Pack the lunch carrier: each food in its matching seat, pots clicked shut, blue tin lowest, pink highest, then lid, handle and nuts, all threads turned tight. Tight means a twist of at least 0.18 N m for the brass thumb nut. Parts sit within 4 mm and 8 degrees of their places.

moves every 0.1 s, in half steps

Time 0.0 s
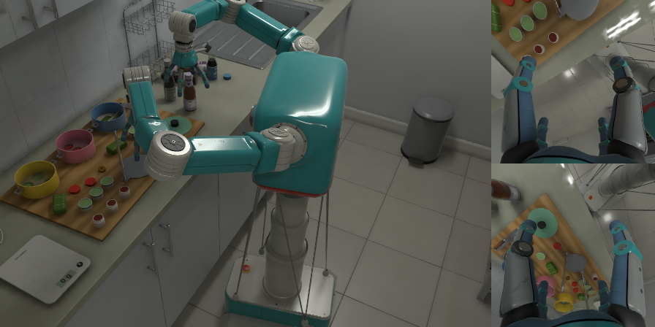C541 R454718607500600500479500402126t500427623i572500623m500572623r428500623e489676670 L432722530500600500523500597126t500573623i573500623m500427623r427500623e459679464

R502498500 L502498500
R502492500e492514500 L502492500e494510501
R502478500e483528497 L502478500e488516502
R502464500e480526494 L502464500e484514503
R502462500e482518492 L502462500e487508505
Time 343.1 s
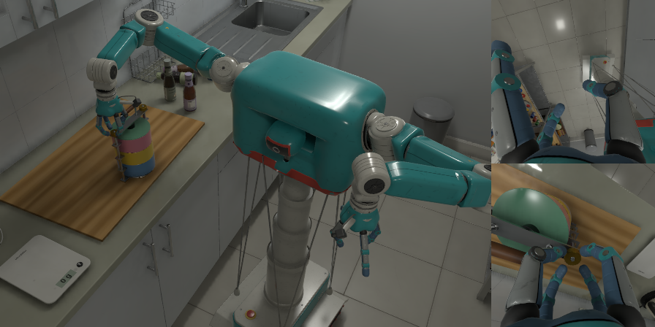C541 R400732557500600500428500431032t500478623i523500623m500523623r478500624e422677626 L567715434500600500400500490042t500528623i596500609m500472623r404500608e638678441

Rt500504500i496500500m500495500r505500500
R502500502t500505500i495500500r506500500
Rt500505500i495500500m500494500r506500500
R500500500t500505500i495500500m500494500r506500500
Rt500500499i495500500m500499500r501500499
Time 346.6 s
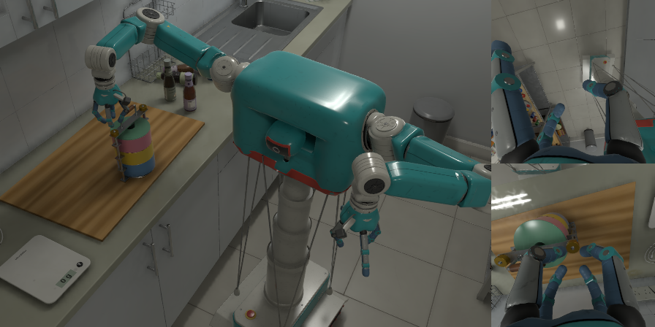C541 R400722556500600500401500486032t500477623i522500623m500523623r477500623e422675626 L568715434500600500400500490042t500528623i596500609m500472623r404500608e638678441

R528454480t500487500i513500500m500513500r487500500
R549482461t500480500i520500500m500520500r480500500e484504473
R570498444t500476500i525500500m500525500r475500500
R584500433
R588498430
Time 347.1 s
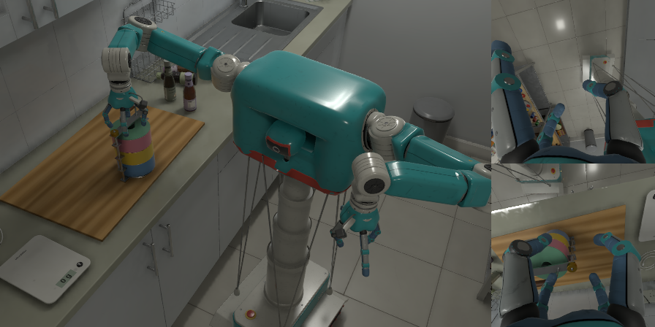C541 R417717543500600500401500486086t500450623i549500623m500549624r451500624e417678616 L568715434500600500400500490042t500528623i596500609m500472623r404500608e638678441

R580494434
R563494450
R540494469
R521496485
hold
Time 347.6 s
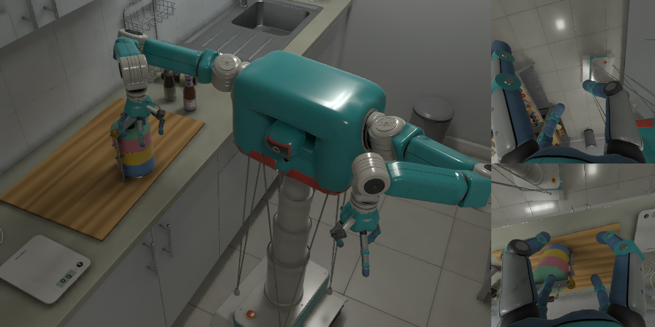C541 R429716533500600500401500486090t500449623i552500623m500552623r448500623e413681601 L568715434500600500400500490042t500528623i596500609m500472623r404500608e638678441

hold
hold
hold
hold
hold
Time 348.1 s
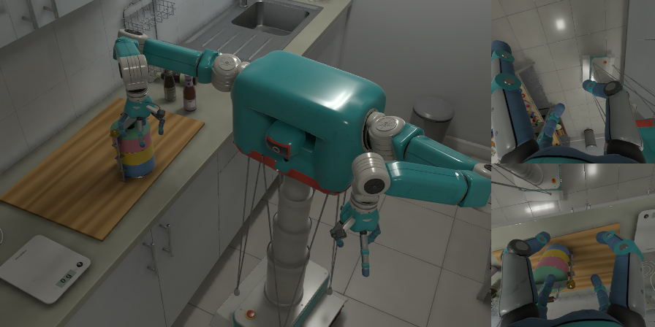C541 R429716533500600500401500486090t500449623i552500623m500552623r448500623e412681601 L568715434500600500400500490042t500528623i596500609m500472623r404500608e638678441

hold
hold
hold
hold
hold
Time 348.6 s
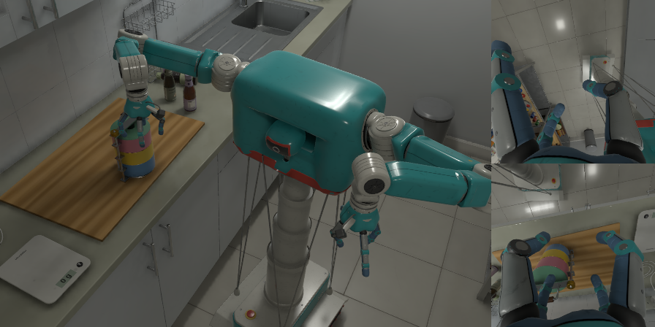C541 R429716533500600500401500486090t500449623i552500623m500552623r448500623e413681601 L568715434500600500400500490042t500528623i596500609m500472623r404500608e638678441

done
